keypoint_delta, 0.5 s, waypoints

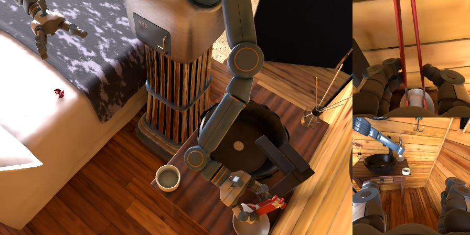R -373 626 642, 61 27 -74, -76 -6 -65, 115, tips 0 -72 116, 15 70 117, -15 70 117. L 229 766 150, 77 9 -64, -64 6 -76, 29, tips 0 29 115, 15 -22 117, -16 -23 117. Camera 978, 0 87 50, 100 0 0

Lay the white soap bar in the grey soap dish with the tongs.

R500501500 L522517479520499521498501501t500492497i500508497m500507497
